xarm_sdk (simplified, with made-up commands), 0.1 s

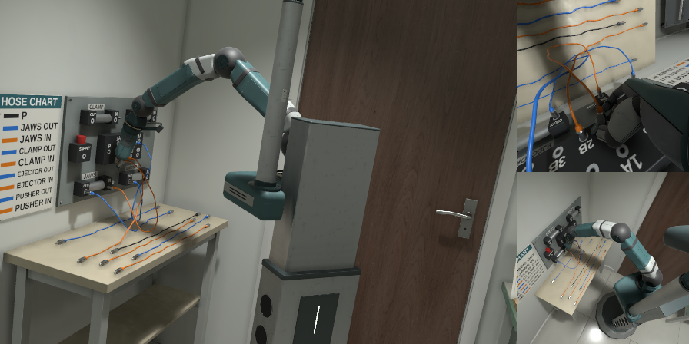R 624 369 239, 78 -8 -62, -51 49 -71, 0, tips 19 34 106, 18 58 108, 6 37 72. Base. Camera -1212 879 602, 85 -50 -18, -48 -86 15
arm.set_servo_cartesian([623.6, 369.4, 238.8, -131.1, 20.3, -112.5])
arm.set_gripper_position(0)
arm.move_thumb(18.6, 33.6, 106.1)
arm.move_index(18.3, 57.6, 108.0)
arm.move_middle(5.9, 37.2, 72.0)
base.move(0.0, 0.0, 0.0)

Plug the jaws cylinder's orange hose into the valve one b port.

arm.set_servo_cartesian([625.8, 370.2, 239.6, -131.1, 20.3, -112.5])
arm.move_thumb(18.2, 37.5, 104.0)
arm.move_index(19.3, 51.7, 105.0)
arm.move_middle(5.8, 37.3, 72.2)
